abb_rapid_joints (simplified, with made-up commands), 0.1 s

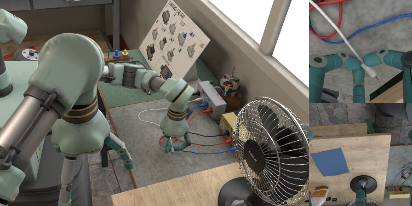R joints 167 54 -115 109 -97 149 106, 258 -302 396, -1 0 -100, 34 94 0, 142, tips 0 -82 147, 71 41 147, -71 41 147. L joints 71 19 -62 93 127 -136 -74, 510 59 31, -2 -10 -99, 98 -22 0, 4, tips 0 13 131, 3 -6 131, -7 -8 131. Torso joints 302. Camera 314 -678 881, 13 75 -65, 99 -11 7
T_ROB_R: MoveAbsJ [167.2,54.1,-115.4,109.3,-96.9,149.3,105.5], v10, fine, tool0;
T_ROB_R: g_MoveTo 142.1;
T_ROB_R: Set_thumb [0.0,-81.8,146.7];
T_ROB_R: Set_index [70.7,40.8,146.7];
T_ROB_R: Set_middle [-70.7,40.8,146.7];
T_ROB_L: MoveAbsJ [71.2,19.0,-61.7,93.1,127.1,-136.4,-73.7], v10, fine, tool0;
T_ROB_L: g_MoveTo 4.2;
T_ROB_L: Set_thumb [0.0,13.2,131.2];
T_ROB_L: Set_index [3.3,-5.6,131.1];
T_ROB_L: Set_middle [-7.3,-7.6,130.6];
Set_torso [302.0];

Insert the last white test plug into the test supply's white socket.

T_ROB_L: g_MoveTo 15.2;
T_ROB_L: Set_thumb [0.0,-7.8,115.2];
T_ROB_L: Set_index [-19.7,11.4,103.0];
T_ROB_L: Set_middle [14.7,8.4,105.6];
